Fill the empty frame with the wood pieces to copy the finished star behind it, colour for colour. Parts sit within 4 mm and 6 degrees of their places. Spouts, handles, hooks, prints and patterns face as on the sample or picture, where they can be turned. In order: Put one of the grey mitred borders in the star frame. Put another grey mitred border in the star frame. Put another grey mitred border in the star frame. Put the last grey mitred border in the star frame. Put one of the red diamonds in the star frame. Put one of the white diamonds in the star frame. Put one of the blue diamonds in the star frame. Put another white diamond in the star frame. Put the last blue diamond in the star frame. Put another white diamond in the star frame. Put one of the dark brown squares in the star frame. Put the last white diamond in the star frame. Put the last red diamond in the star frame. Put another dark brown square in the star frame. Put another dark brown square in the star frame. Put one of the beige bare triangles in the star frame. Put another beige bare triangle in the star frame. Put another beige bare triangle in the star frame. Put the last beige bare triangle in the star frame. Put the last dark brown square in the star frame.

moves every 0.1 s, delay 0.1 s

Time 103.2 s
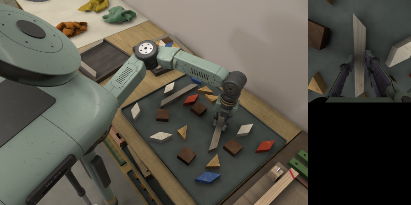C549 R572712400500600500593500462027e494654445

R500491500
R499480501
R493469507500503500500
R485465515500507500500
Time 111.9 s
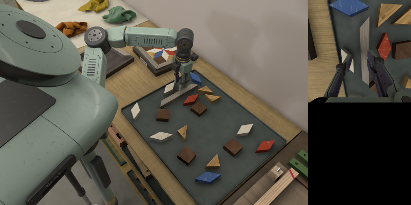C549 R532702452499600501556501417040e443648460

R503506497
hold
hold
R500500500
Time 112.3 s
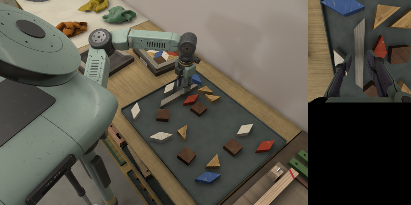C549 R534704450500600500559500419040e445650461

R500501500
R500506500
R500511500
R500515500
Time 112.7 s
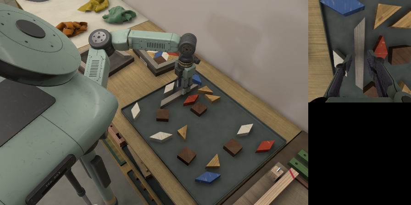C549 R534706450500600500559500419040e445651461

R499516501
R500511501
R500505500
hold
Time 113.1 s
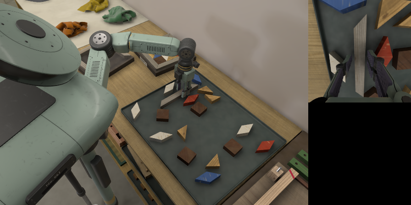C549 R534712450500600500559500419040e445653462

hold
R500500500500500500460
hold
hold
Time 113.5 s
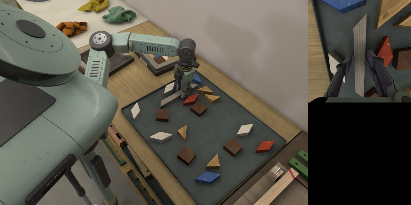C549 R534712450500600500559500419037e445653462

hold
hold
hold
hold
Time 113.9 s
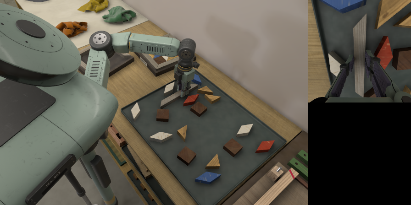C549 R534712450500600500559500419027e445653462

hold
hold
hold
R500492500
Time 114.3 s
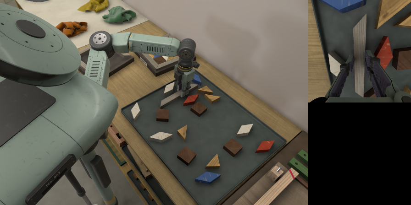C549 R534712450500600500559500419027e445653462

R499482501
R494471504
R486465508500499500500
R473471515500498500500
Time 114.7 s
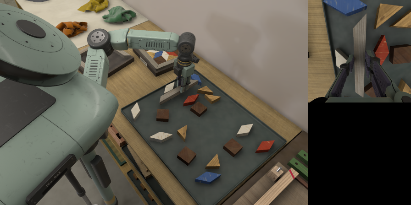C549 R532703451500600500559500419027e444650461

R462481522500498501500
R456489527500497501500
R455494527
R455498527500498500500
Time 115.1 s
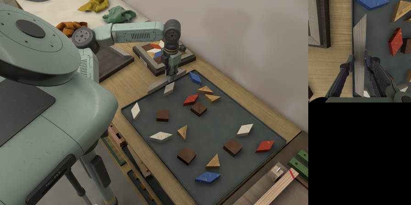C549 R516695461500600500562500422027e429647459

R455500526500497500500
R454500527500497501500
R455500527500497501500
R456500527e468510489
